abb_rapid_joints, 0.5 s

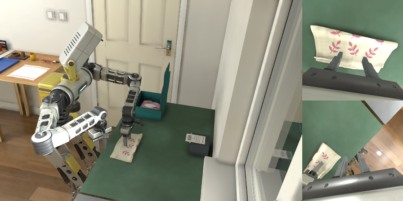R joints 89 71 -84 134 -86 94 -81, 314 -252 158, 0 0 -100, -59 -81 0, 30. L joints 83 10 -100 95 82 -80 84, 384 -22 42, -1 0 -100, -2 -100 0, 60. Torso joints 371. Base. Camera 783 -1314 1124, -17 84 -51, 97 23 5
T_ROB_R: MoveAbsJ [89.3,71.3,-84.0,133.8,-86.5,94.0,-81.3], vmax, fine, tool0;
T_ROB_R: g_MoveTo 29.7;
T_ROB_L: MoveAbsJ [82.9,10.5,-99.7,94.6,82.4,-80.0,84.0], vmax, fine, tool0;
T_ROB_L: g_MoveTo 59.9;
Set_torso [371.1];
Set_base [0.0,0.0,0.0];

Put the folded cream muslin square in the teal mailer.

T_ROB_R: MoveAbsJ [89.5,72.0,-83.2,133.6,-85.8,94.6,-88.5], vmax, fine, tool0;
T_ROB_L: MoveAbsJ [80.5,9.9,-101.1,93.0,79.9,-78.2,83.9], vmax, fine, tool0;
T_ROB_L: g_MoveTo 62.9;
